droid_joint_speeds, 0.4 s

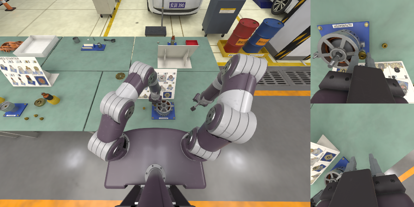R joints 23 14 47 110 0 -15 14, 395 -328 220, 37 -15 -92, -58 -81 -10, 41. L joints -28 50 24 87 0 19 -167, 418 -1 131, 0 0 -100, 25 97 0, 23. Torso joints 864. Base. Head 0 62. Camera 6 -2 921, 47 0 -88, 0 -100 0

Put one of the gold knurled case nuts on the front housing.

[0.00, 0.00, 0.00, 0.00, 0.00, 0.00, 0.00, 0.57, 0.00, 0.01, 0.00, -0.01, 0.00, 0.00, 0.00, 0.64, 0.000, 0.000, 0.000, 0.000, 0.00, 0.00]
